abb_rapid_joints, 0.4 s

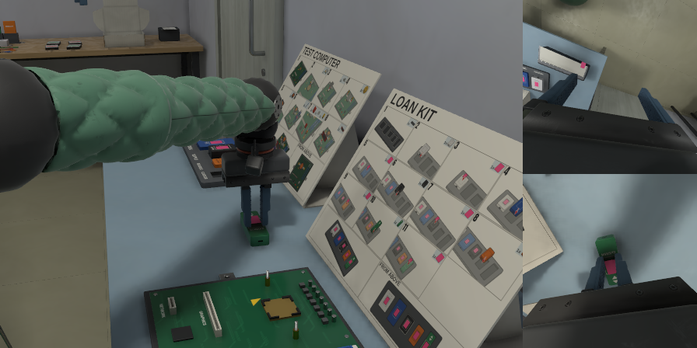R joints 116 68 -122 114 -85 79 145, 678 -423 37, 0 0 -100, -98 20 0, 19. L joints 7 115 14 116 122 -96 29, 532 517 359, 0 0 -100, 0 100 0, 110. Torso joints 503. Camera 322 -1234 466, 38 85 -36, 91 -41 0
T_ROB_R: MoveAbsJ [116.4,68.0,-122.2,114.4,-84.6,78.8,144.7], vmax, fine, tool0;
T_ROB_R: g_MoveTo 19.3;
T_ROB_L: MoveAbsJ [7.1,115.1,13.5,115.6,121.6,-96.4,28.9], vmax, fine, tool0;
T_ROB_L: g_MoveTo 110.0;
Set_torso [503.5];

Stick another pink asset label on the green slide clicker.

T_ROB_R: MoveAbsJ [116.0,67.9,-122.3,114.2,-84.9,78.4,144.7], vmax, fine, tool0;
T_ROB_R: g_MoveTo 34.3;
